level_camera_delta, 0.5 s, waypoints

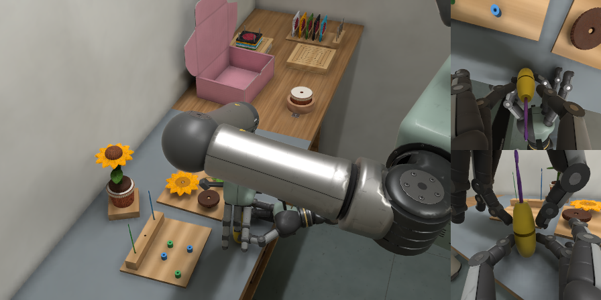R 24 1025 907, -98 17 -12, -12 0 99, 28, tips 0 -25 145, 23 78 145, 0 21 146, -23 78 145. L 17 982 905, 0 100 0, 15 0 99, 35, tips 0 27 145, 23 -94 136, 0 -25 146, -23 -94 136. Base. Camera 1061, -1 64 77, 100 2 0

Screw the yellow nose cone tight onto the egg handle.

R500501500500500500485t500514496i500500500m500478491r500500500 L499500501500387500492t500496500i500491493m500504500r500492493 B500500500
